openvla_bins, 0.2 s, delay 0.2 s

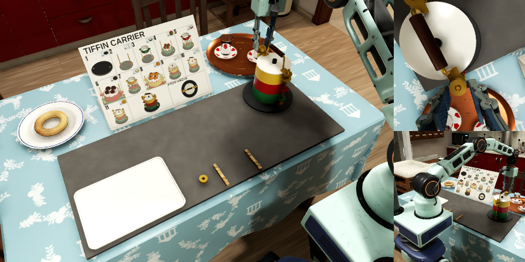R 232 -315 1083, 2 64 77, -95 24 -17, 33. Base. Camera 829, -2 -65 -76

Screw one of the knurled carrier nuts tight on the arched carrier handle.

127 129 127 126 70 60 60 128 128 128
